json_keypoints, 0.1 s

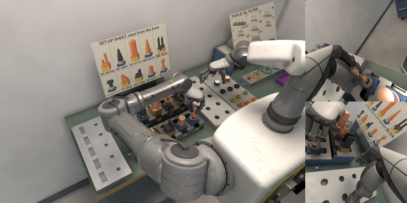R 562 -344 177, 0 1 -100, 65 76 1, 104, tips 9 -10 133, 25 112 135, 7 113 136, -11 43 71. L 475 -157 129, -1 -5 -100, 50 86 -5, 7, tips 17 -38 134, 26 -61 135, 7 -61 134, -11 -46 60. Base. Camera -81 415 975, 61 -35 -71, -50 -86 0
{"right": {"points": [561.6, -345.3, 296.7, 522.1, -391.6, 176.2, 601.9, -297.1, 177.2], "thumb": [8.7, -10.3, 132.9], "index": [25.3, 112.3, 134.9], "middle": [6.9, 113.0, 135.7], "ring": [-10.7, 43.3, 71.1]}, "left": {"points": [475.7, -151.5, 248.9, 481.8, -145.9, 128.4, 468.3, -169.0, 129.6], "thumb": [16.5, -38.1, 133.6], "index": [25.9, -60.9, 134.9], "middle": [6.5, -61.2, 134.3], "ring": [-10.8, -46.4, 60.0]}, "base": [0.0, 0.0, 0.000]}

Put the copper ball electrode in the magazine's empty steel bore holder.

{"right": {"points": [561.6, -345.4, 296.7, 522.1, -391.7, 176.2, 601.9, -297.2, 177.2], "thumb": [9.2, -10.5, 133.2], "index": [25.3, 112.3, 135.1], "middle": [6.8, 113.2, 135.7], "ring": [-10.7, 43.5, 70.8]}, "left": {"points": [475.8, -152.0, 233.2, 480.2, -149.3, 112.9, 470.2, -166.6, 113.8], "thumb": [12.5, -48.8, 129.6], "index": [24.0, -54.9, 132.9], "middle": [6.1, -56.4, 131.6], "ring": [-10.8, -46.3, 60.3]}, "base": [-0.1, -0.1, 0.000]}
